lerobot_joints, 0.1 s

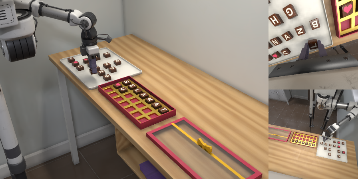R joints -89 100 97 134 -92 -77 -36, 558 135 64, 1 0 -100, -14 -99 0, 29. Torso joints 603. Base. Camera 62 -1114 706, 43 76 -50, 86 -51 -4
{"j1.pos": -89.4, "j2.pos": 100.1, "j3.pos": 97.3, "j4.pos": 134.2, "j5.pos": -92.2, "j6.pos": -77.4, "j7.pos": -35.7, "grip.pos": 27, "t1.pos": 602.9, "forward.pos": 0.0, "left.pos": 0.0, "turn_left.pos": 0.0}

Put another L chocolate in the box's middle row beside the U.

{"j1.pos": -81.4, "j2.pos": 99.7, "j3.pos": 96.0, "j4.pos": 134.8, "j5.pos": -92.8, "j6.pos": -78.5, "j7.pos": -26.0, "grip.pos": 25, "t1.pos": 601.9, "forward.pos": -0.2, "left.pos": 0.1, "turn_left.pos": 0.0}
